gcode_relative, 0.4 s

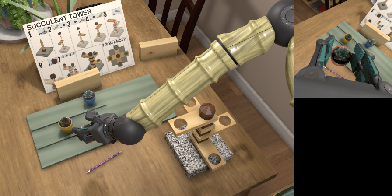R 717 171 218, 67 38 -64, 49 -87 0, 51. Camera 94 272 1123, 56 -29 -78, -43 -90 2

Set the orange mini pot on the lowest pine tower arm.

G91 G1 X-63.0 Y-49.9 Z51.4 A-0.1 B0.0 C11.0 S41.0
